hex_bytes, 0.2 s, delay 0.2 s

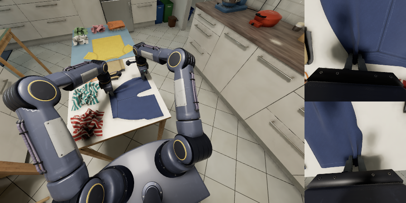R -73 606 621, -1 100 0, -34 0 94, 15. L -275 605 464, 0 100 1, 34 1 -94, 15. Base. Head -23 57. Camera 1441, 0 84 55, 100 0 0

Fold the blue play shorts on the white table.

8037E78067FC80A804F5E803820806800800800F5E800800800800800
